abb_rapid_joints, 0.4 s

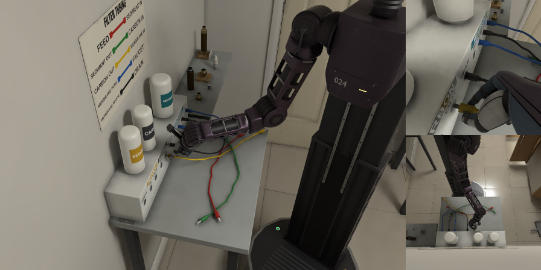R joints 5 9 31 78 -27 -79 143, 342 -475 900, 47 -36 -81, -86 -38 -34, 4, tips 12 28 104, 13 50 105, 5 38 52, -9 36 47, -18 35 43. Torso joints 898. Base. Camera 984 239 1851, -56 -49 -67, -66 75 0
MoveAbsJ [5.3,8.8,31.1,78.4,-26.7,-79.0,143.2], vmax, fine, tool0;
g_MoveTo 3.6;
Set_thumb [12.3,28.0,104.1];
Set_index [13.0,50.4,105.5];
Set_middle [5.5,38.1,52.1];
Set_ring [-8.8,36.0,46.6];
Set_little [-18.5,35.3,42.9];
Set_torso [898.5];
Set_base [0.0,0.0,0.0];

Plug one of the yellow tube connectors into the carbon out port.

MoveAbsJ [6.2,9.5,31.1,76.9,-26.6,-78.6,143.1], vmax, fine, tool0;
g_MoveTo 0.0;
Set_thumb [17.3,49.6,95.9];
Set_index [17.4,28.4,95.4];
Set_middle [5.4,38.2,52.1];
Set_ring [-9.0,36.1,46.2];
Set_little [-18.1,35.3,43.1];
Set_base [0.0,-0.1,0.0];
